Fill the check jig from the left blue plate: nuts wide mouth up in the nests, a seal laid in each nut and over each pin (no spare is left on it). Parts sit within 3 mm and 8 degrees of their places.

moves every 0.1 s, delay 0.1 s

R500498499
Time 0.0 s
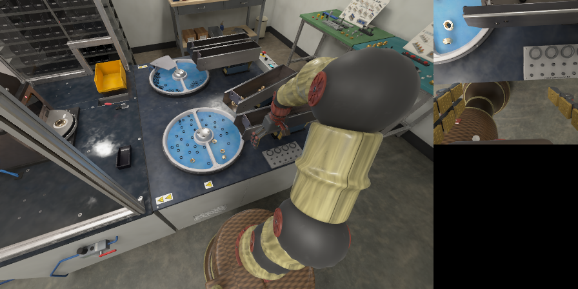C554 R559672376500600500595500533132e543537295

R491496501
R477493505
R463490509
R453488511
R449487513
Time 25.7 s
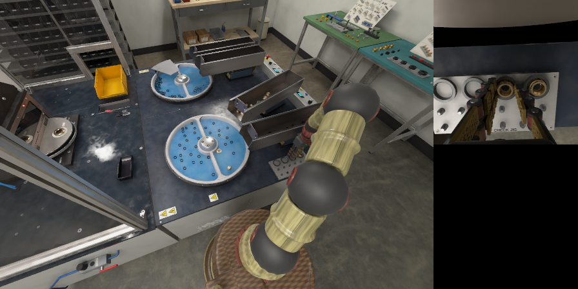C554 R614722387500600500594500533033e578573329

hold
hold
hold
R498484498
R495471496500500500506
R481470489501497500500
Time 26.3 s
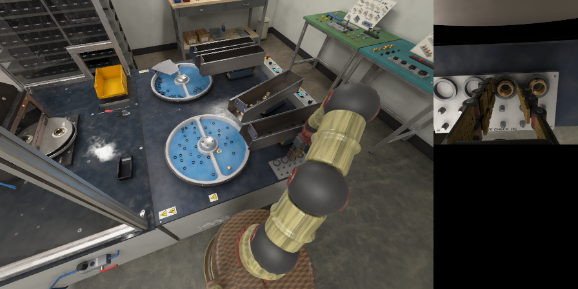C554 R614720386500600499594500533039e577571328

R465480479500494500500
R456489475500492500500
R453495474500491500500
R452498473499491501500
R453497473499492501500
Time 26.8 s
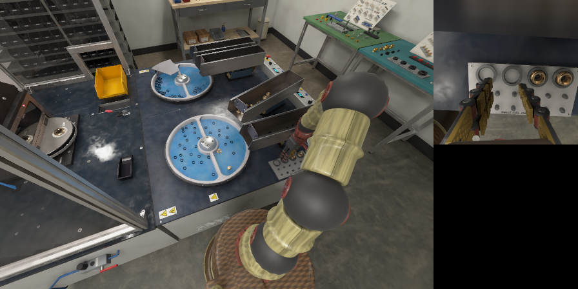C554 R596711377501600501590499543045e566559319

R453497473500492501500
R453497473500491501500
R452497473500491501500
R452498473499491501500
R453498473499491501500
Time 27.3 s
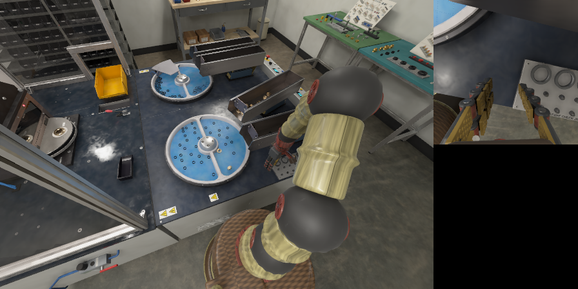C554 R570710364501600501582499558045e553552311

R453497474500492501500
R452497474500492501500
R451497475500491501500
R450497481499489501500
R449498489499487501500
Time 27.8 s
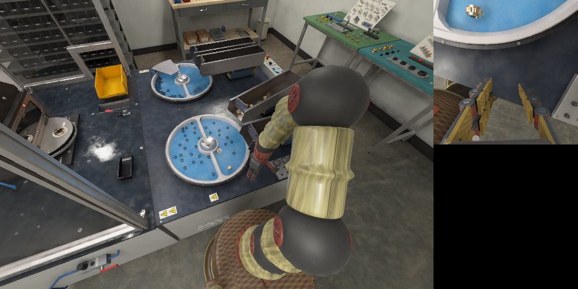C554 R544710350501600501571499570045e539547303

R449498503500487502500
R452498517500488502500
R459497531499488502500
R467498541499489502500
R475498548500491502500
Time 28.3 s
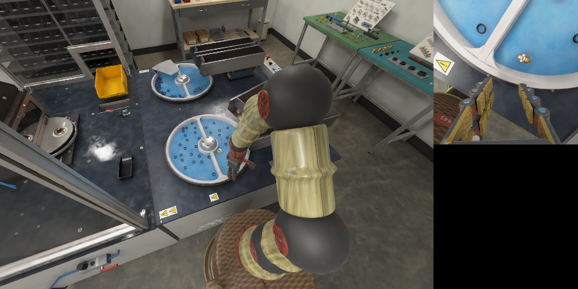C554 R518709355501600500553499585045e527548306

R480498551500491501500
R483497552501491501500
R484498551501491501500
R484498550501491501500
R485501547501491501500
